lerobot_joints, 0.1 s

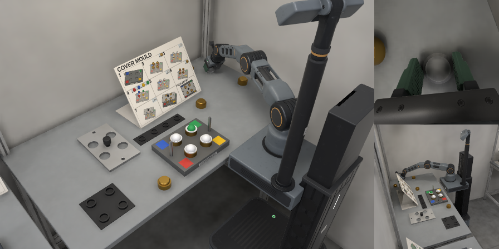R joints 25 73 42 9 32 -15, 733 -292 901, 54 -15 -83, -27 -96 0, 49. Torso joints 544. Base. Camera -421 1027 1967, 54 -53 -65, -70 -72 1
{"j1.pos": 24.7, "j2.pos": 73.1, "j3.pos": 41.7, "j4.pos": 9.3, "j5.pos": 32.1, "j6.pos": -15.2, "grip.pos": 52, "t1.pos": 544.0, "forward.pos": 0.0, "left.pos": 0.0, "turn_left.pos": 0.0}

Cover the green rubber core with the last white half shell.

{"j1.pos": 24.1, "j2.pos": 66.8, "j3.pos": 49.1, "j4.pos": 9.0, "j5.pos": 30.9, "j6.pos": -14.6, "grip.pos": 47, "t1.pos": 544.1, "forward.pos": 0.0, "left.pos": 0.0, "turn_left.pos": 0.0}
